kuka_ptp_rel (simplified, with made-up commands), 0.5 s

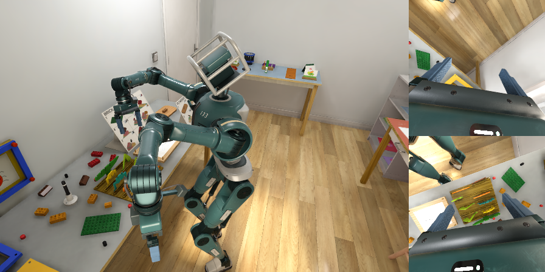R joints 108 35 -90 93 -60 87 -79, 445 -80 342, -11 31 -95, 66 73 16, 110. L joints 112 1 85 80 68 98 97, 390 545 363, 0 0 -100, 0 100 0, 110. Torso joints 396. Base. Camera 372 938 932, -23 -80 -55, -96 26 3

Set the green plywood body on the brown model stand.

R: PTP_REL {A1 7.48, A2 -3.12, A3 -12.66, A4 -2.12, A5 -2.73, A6 -0.81, A7 -7.59}
L: PTP_REL {A1 0.11, A2 0.01, A3 -0.08, A4 -0.05, A5 -0.08, A6 0.10, A7 0.00}
SET_torso({t1 -1.0})
